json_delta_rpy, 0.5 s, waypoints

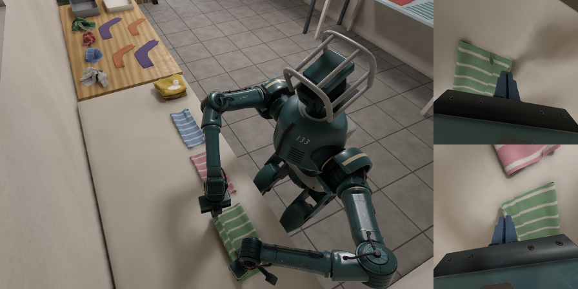R 469 66 931, 0 1 -100, -98 18 0, 2. L 466 294 929, -1 -1 -100, 99 17 -1, 2. Base. Camera 663 458 1879, -29 -57 -77, -90 44 1

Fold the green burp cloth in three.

{"right": {"position": {"x": -27.0, "y": -0.9, "z": 4.2}, "rotation": {"roll": -2.1, "pitch": -9.5, "yaw": 14.4}, "grip": 0.01}, "left": {"position": {"x": -26.6, "y": 1.9, "z": 4.8}, "rotation": {"roll": 2.0, "pitch": -9.8, "yaw": -13.3}, "grip": 0.00}}
